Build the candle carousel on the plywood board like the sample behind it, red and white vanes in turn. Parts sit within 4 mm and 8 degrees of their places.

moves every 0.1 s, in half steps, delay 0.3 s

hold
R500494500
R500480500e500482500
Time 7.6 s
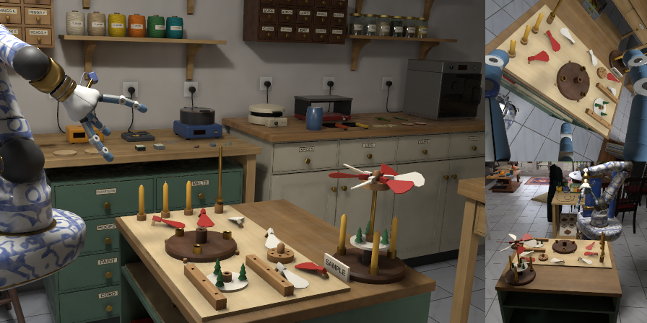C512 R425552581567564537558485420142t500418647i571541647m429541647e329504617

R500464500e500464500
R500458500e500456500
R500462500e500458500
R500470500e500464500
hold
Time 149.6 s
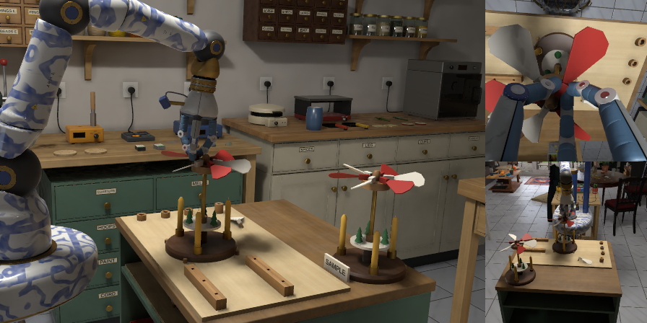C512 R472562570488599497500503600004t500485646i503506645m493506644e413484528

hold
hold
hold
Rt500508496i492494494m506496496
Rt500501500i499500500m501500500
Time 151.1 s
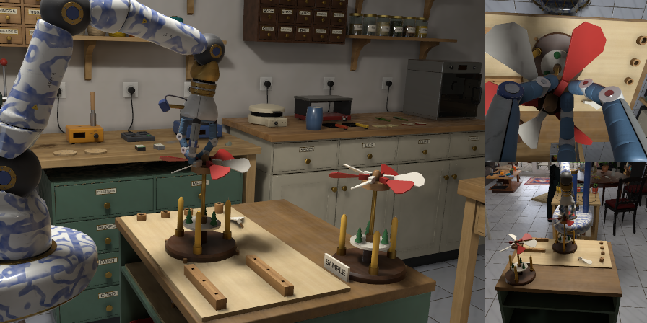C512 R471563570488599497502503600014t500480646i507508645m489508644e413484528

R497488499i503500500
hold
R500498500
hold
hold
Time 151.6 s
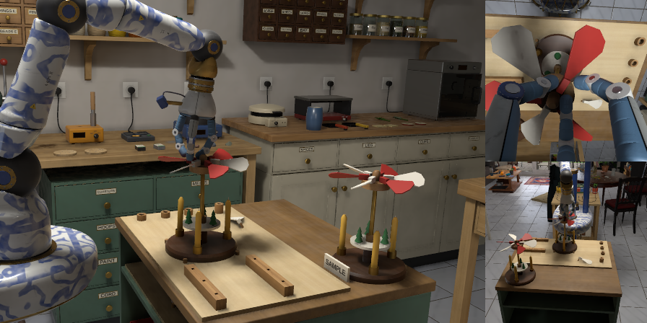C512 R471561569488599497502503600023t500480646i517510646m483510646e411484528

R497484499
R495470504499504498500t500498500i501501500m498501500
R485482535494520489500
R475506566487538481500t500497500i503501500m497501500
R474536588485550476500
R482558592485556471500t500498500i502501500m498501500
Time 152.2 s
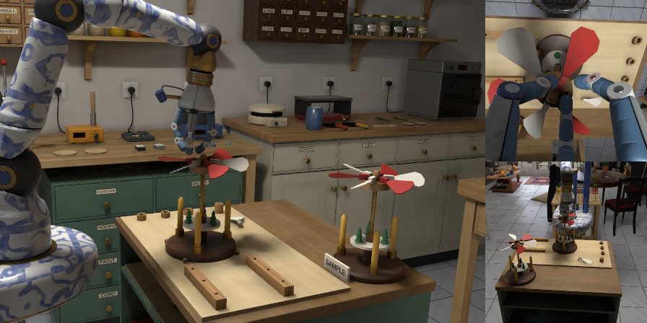C512 R470557570490599497505504600025t500480646i518511646m482510646e410483528

R500570587488560466500
R518574581492560465500t500499500e546530562
R536578572495558463500e551540571
R551580565498558460500
R558582562500558458500
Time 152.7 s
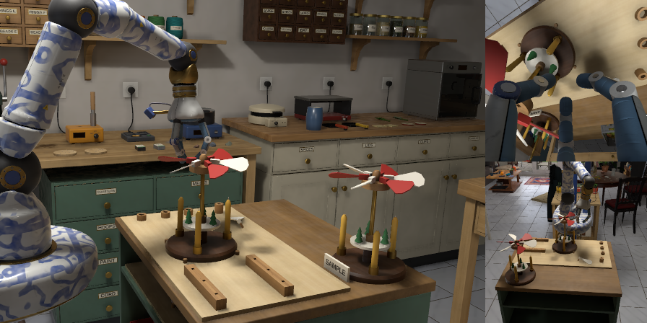C512 R467570593511598483553508584031t500477646i520512646m479512646e413486539

R561582559503556456500
R567584557506554453500
R566580555507550455500
R554564544508538463500
R538544529507524472500
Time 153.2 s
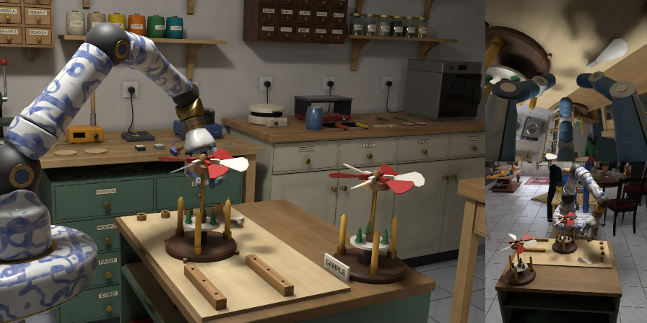C512 R484593611536588469589478541031t500476646i520512646m479512646e426505566

R521520512505512483500
R510506503
hold
hold
hold
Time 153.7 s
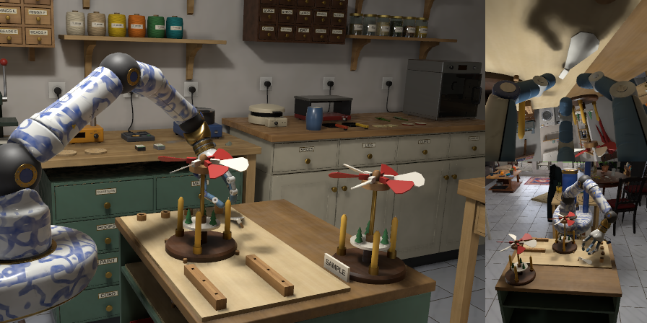C512 R493603618547581464588458521032t500476646i520512646m479512646e427517578

hold
R501500497
hold
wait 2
R518518485498502501500
R535538473
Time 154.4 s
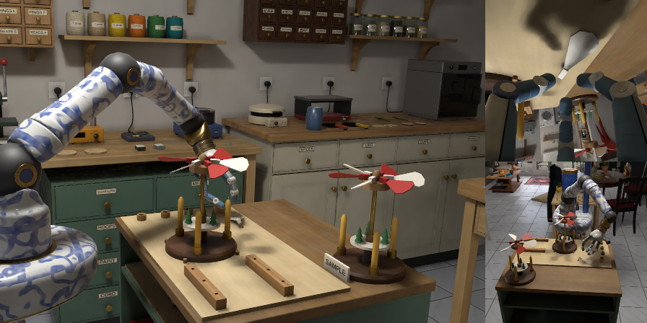C512 R494603618547581464588458521032t500476646i520512646m479512646e427517578

R539546471
R528540477499500498500
R514524486
hold
hold
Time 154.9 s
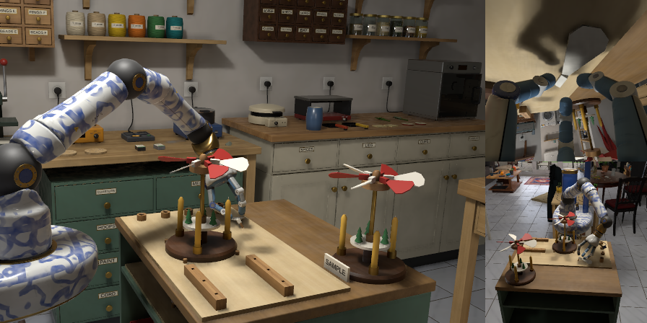C512 R500611612547580463588458521031t500476646i520512646m479512646e432521578

Rt500502500i498499500m502499500
Rt500505500i496498500m504498500
hold
Rt500505500i496498500m504498500
Rt500505500i496498500m504498500
R500500500t500505500i496497500m504498500
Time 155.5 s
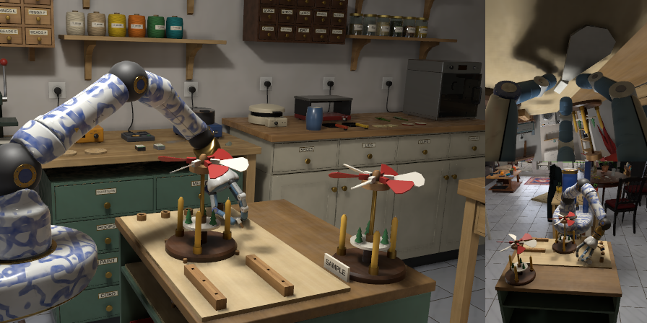C512 R501613612547580463588458521026t500479646i518511646m481511646e432521578

Rt500505500i496497500m504498500
Rt500499500i496497500m502499500
Rt500499500i496497500m499500500
Ri496496500
Ri495496500m499500500
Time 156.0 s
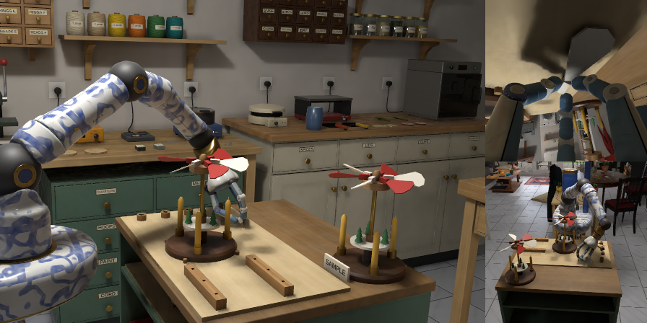C512 R501613612547580463588458521015t500485647i513509647m486509647e432521578

Ri495496500
Rt500509496i491493494m510494495
Rt500517491i483488486m519489488
Rt500523487i478485480m524486483
Rt500517491i488488489m513491491
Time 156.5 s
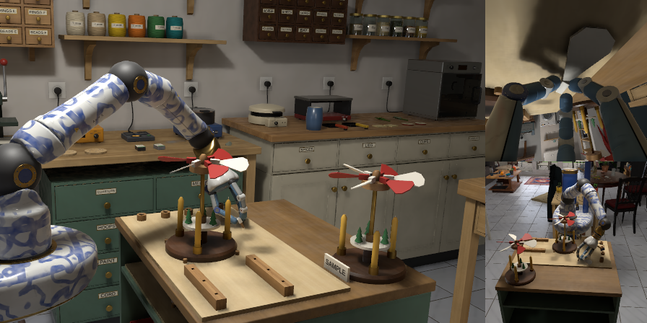C512 R501613612547580463588458521013t500483647i508506648m485508647e432522578

Rt500516492i490488491m511492493
hold
hold
R500482500
R495462498
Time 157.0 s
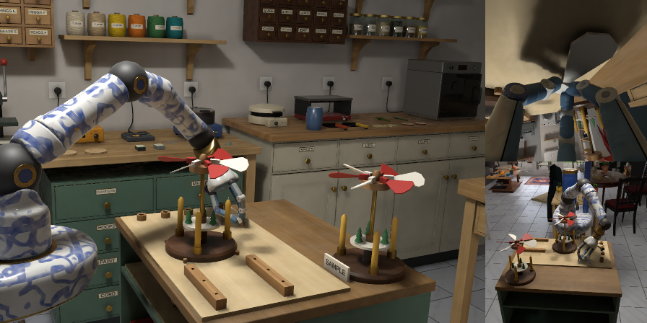C512 R501613612547580463588458521005t500485646i504506645m493506643e432522578

R474438486501498504500i490487491e487450469
R449422471499496509500
R428414460498494513500t499517491i489486490m512491492
R416416456499494515500t499519490i487484488m515490490
R415416452498494518500t499521488i485483486m517489488
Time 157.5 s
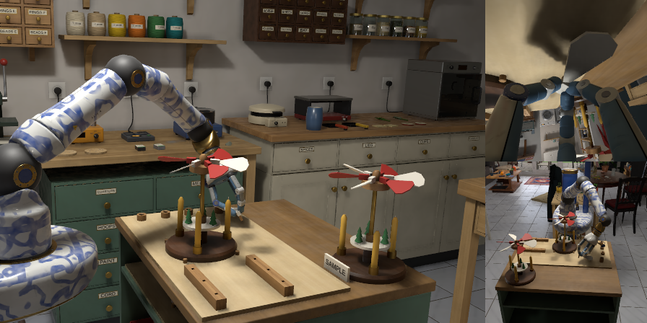C512 R497603610546581464589459522004t500485646i504506645m493506643e428511572

R421410452497490522500t499522487i484482484m518488486
R439400454499486532500t499522487
R460392453500482540500t499522487
R488394438502480540500
R509402425502482535500
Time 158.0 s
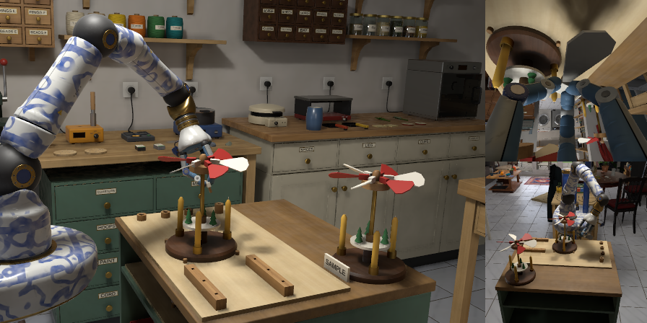C512 R476580598536587467592474530004t500485646i505505645m494506643e415491553

R520418414504486528500
R521442418502488523500
R513484448500494513500
R507518483t499522488i484481485
R502520499t499519489i488483487m514489489
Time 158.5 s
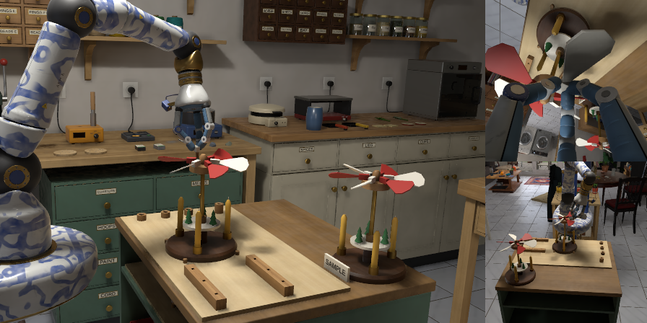C512 R474556580512596473590501544004t500485646i505505645m494506643e411485538

Rt499516492i492485491m510492493
Rt499516492
Rt499517491m509492493
Rt499517491
hold
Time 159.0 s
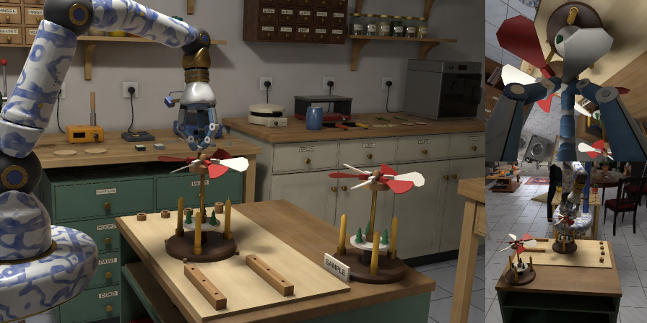C512 R475557575509596473589504546004t500485646i506505645m495506643e411485538

R500500500500502500500
R501502497501506497500
R501504497504514492500t499517491i491485491
R501506497506520487500t499517491
R501508497505518490500t499517491
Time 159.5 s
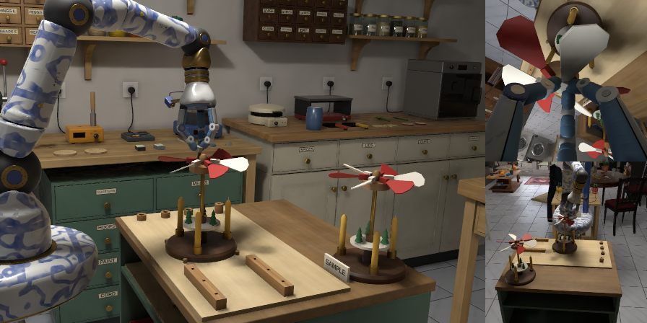C512 R475557575509596473590504544004t500485646i506504645m495506643e411485538

R499510498502510495500t499517491
R500510500t499517491
R500508500t499517490
R500508500t499517490
R500510500t499517490
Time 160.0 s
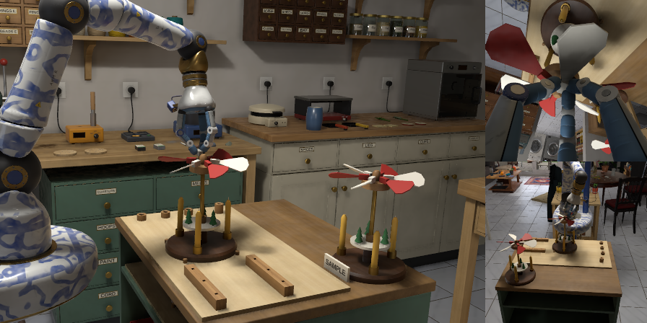C512 R476560575513596475594496533004t500485646i507504646m496506642e409484537

R500510500502502499500t499517491i491485491
R500510500t499517491
R500508500t499517491
R500506500t499518491
Rt499518491
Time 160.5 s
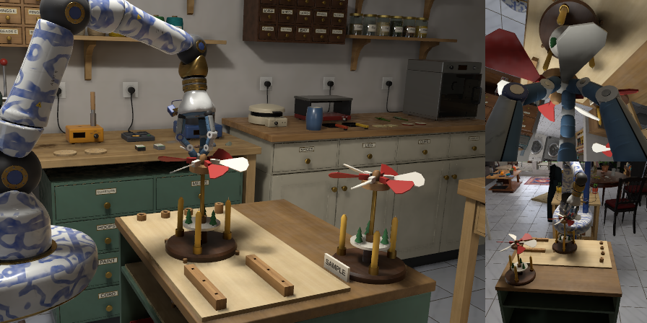C512 R476562575513596476595496532004t500485646i507504646m496506642e410484537

Rt498518491
Rt498518491
Rt498518491
Rt498518491
Rt499509496i495493496m504496497
Rt500500499i499500500m500499500
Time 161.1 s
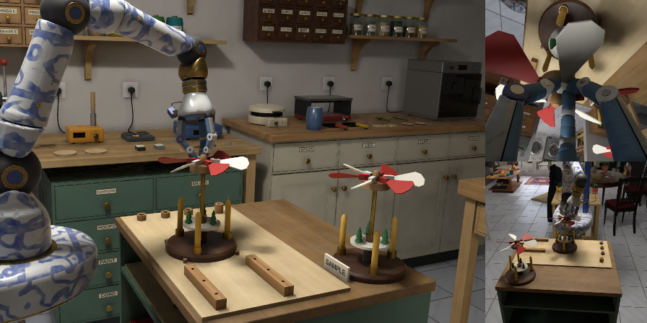C512 R476563575513596476595496532004t500485646i507504646m496506642e410484537

Rt500499500i501500500m499500500
Rt500499500i501500500m498501500
Rt500499500i502501499m498501500
Rt500498499i502501499m498501500
Rm498501500
hold
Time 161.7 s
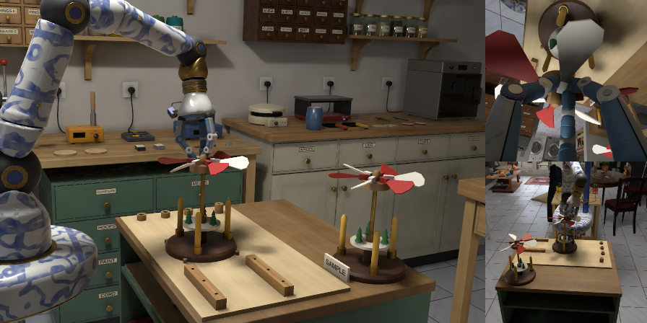C512 R476563575513596476595496532009t500482647i509505646m494507642e410484537

Rt500499500i502501500m498501500
R498498501t500500501
R497494503
R495488504i503502500m497500501
R497486503i505503501m496501503
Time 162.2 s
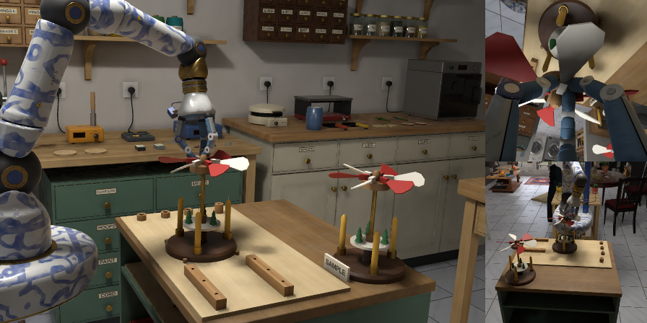C512 R476563575513596476595496532013t500480646i511506645m492508642e410484537

Rm494501503
Ri503502501m494501503
hold
hold
Rm498500501
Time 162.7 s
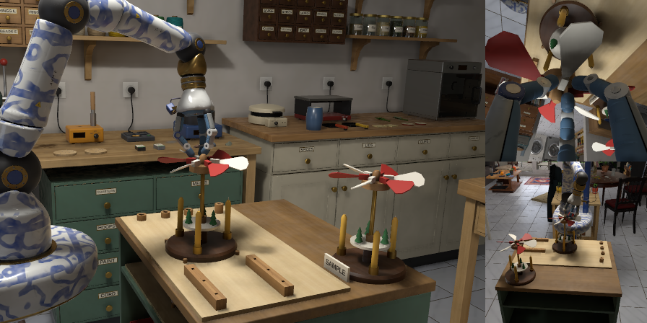C512 R475561576513596476595496532019t500480647i515509646m488509645e409484537

hold
R498490501i501500500
R498474501t500499500i501501500m499501500
R490452497504500499500t500498500i502501500m498502500
R482432492509500495500t500499500i501501500m499501500
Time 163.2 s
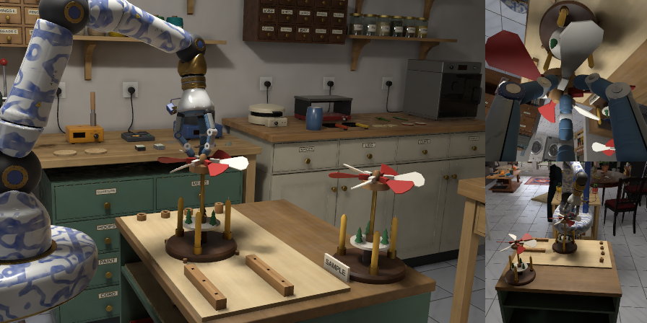C512 R475561576513596476595496532023t500480647i517510646m483509647e409484537

R467418480516498492500t500494500i505503500m495503500
R458416471522496490500t500499500i501501500m499500500
R454416466525498487500t500494500i505503500m495503500
R454418466525498487500t500499500i501501500m499501500
R463432473520498491500t500494500i506503500m494503500
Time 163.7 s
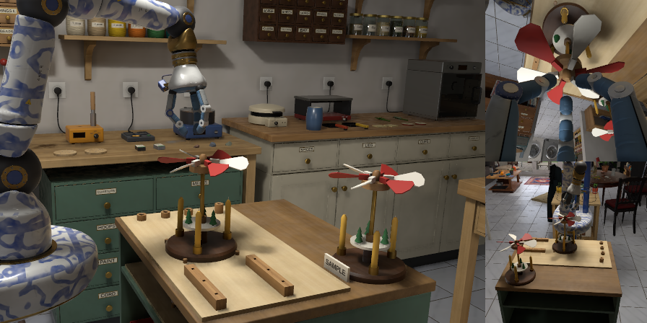C512 R469543572519597487594486533031t500476647i520512646m480512647e395480529

R474452482514498493500t500492500i508504500m493504500
R487476492m493504500
R495492498i504502500
hold
R502500499
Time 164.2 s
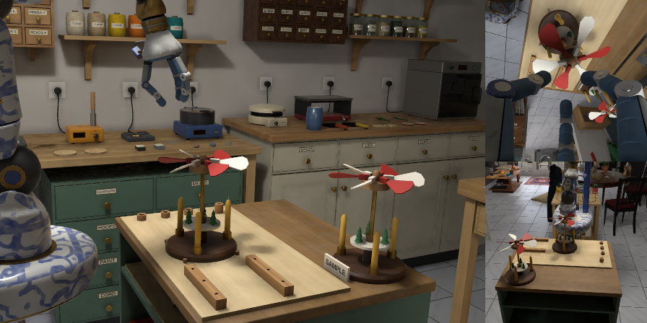C512 R460527567527596503591473531049t500467647i528516646m472516647e377480520

R500500500
R501512508504498499500
R505528519509498495500
R506552534514496491500
R507574549521494486500
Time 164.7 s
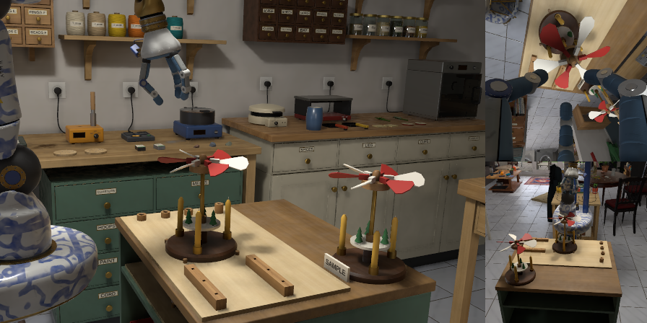C512 R460528567527596504591473531052t500466647i529517647m470517647e377480520

R510586558524492485500
R511588560524492485500
R511580549521494486500
R512564534514496491500
R509544518507498495500
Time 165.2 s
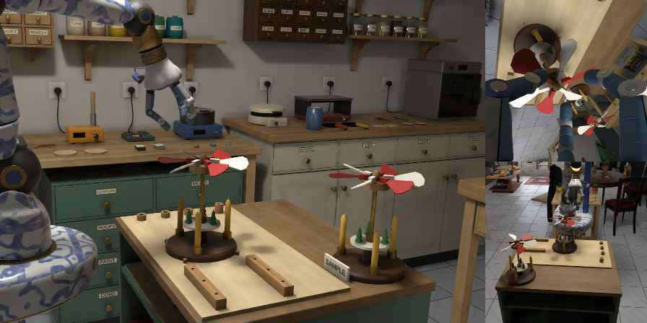C512 R463545579536591520586459530052t500466647i529517647m470517647e375480519

R507526508
R505512502
R502504499502500499500
hold
hold
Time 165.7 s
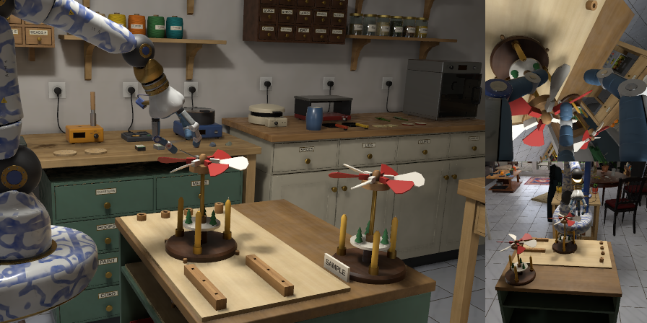C512 R465558586541587528583452529052t500466647i529517647m470517647e379479521

hold
R503500501
hold
R505500502
R508500504
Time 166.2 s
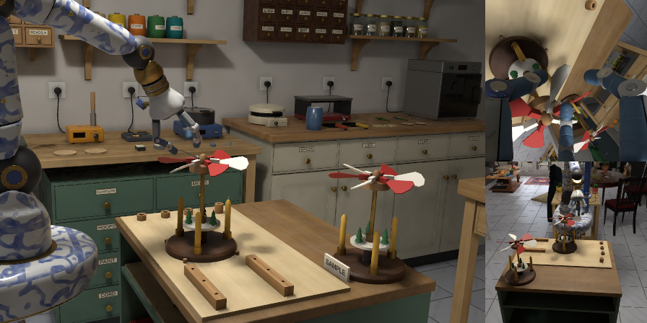C512 R465558586541587529583451528052t500466647i529517647m470517647e379479521

R508500504
R505500502
R503500503
R503500501
R503500501
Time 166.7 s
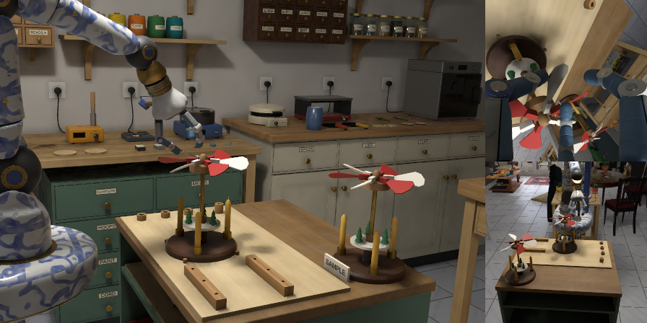C512 R467558587541587529583452528052t500466647i529517647m470517647e381479521

hold
hold
hold
hold
R494494496
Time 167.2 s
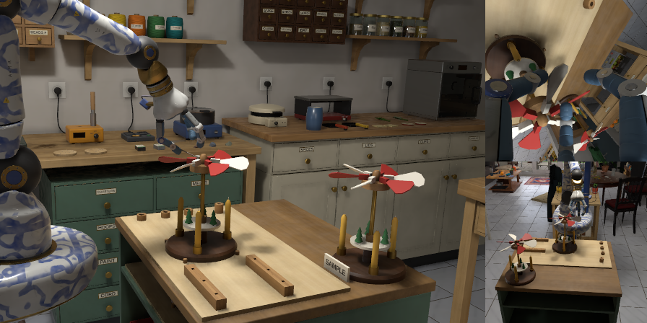C512 R467558587541587529583451528052t500466647i529517647m470517647e381479522

R489484493
R478464487
R472444480t500499500i501501500m499500500
R470426477
R470416475i501501500m499501500
R472412474
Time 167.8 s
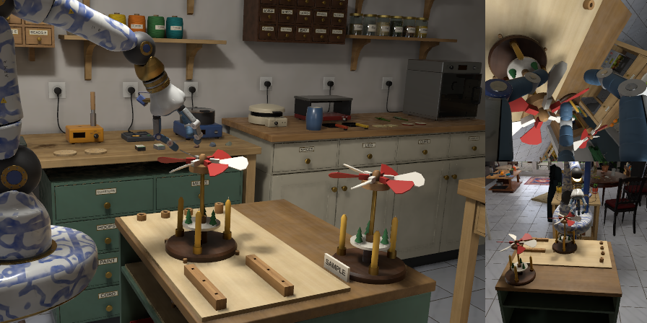C512 R464553585541587529583451528052t500466647i529517647m470517647e375480518

R472416474
R478434480
R485454486
R494476494
hold
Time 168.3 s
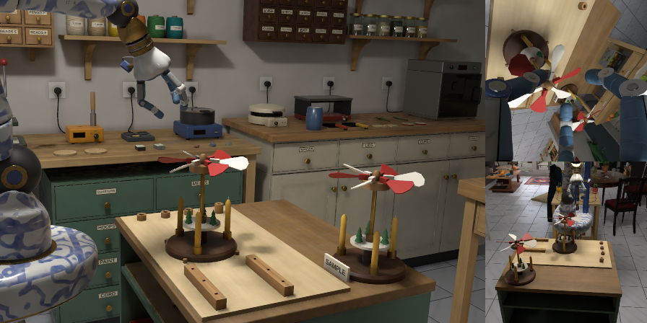C512 R456531578541586529583451528054t500465647i530518647m469518647e365482512

hold
hold
hold
hold
hold
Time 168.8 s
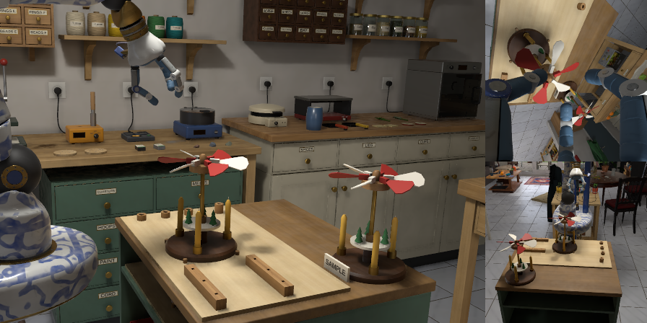C512 R455527577541587529583452528054t500465647i530518647m469518647e364482512

hold
hold
hold
hold
hold
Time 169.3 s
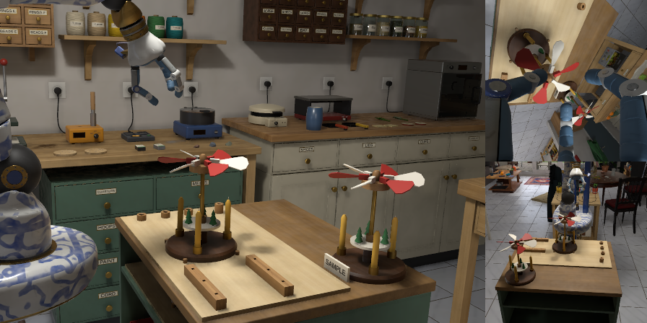C512 R455527577541587529583452528054t500465647i530518647m469518647e364482512

hold
hold
hold
hold
hold
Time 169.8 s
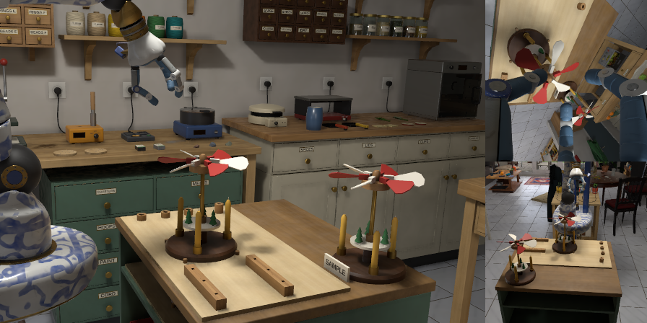C512 R455527577541587529583452528054t500465647i530518647m469518647e364482512

done
